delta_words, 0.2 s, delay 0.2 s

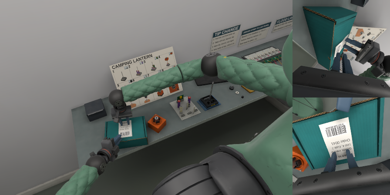R -211 836 648, 0 100 0, -99 0 -10, 30. L -230 816 534, 33 34 88, -4 -93 38, 8. Base. Camera 1805, -7 70 71, 99 10 0

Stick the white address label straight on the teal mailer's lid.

R right 1 up 9 near 10 tipaway 0 open 1 L left 52 up 27 near 15 tipaway 0 open 1 B500500500
